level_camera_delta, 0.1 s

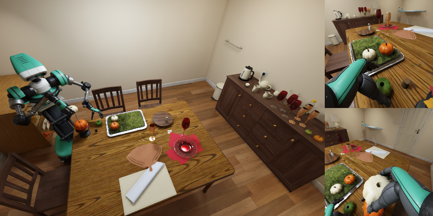R -826 1017 1033, 41 86 31, 61 -1 -79, 91, tips 15 -9 124, 21 97 125, 4 98 125, -12 96 122, -27 94 107. L -713 1309 1195, 10 85 -52, -99 1 -17, 96, tips 15 12 123, 21 -101 126, 4 -106 125, -12 -106 121, -28 -104 102. Base. Camera 1414, 3 68 73, 100 -5 0

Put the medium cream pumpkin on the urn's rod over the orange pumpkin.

R500509509500500500485t500514503i499490501m501494500r500498500l500500500 L500500500t500500500i500496498m500500500r500501500l500501500
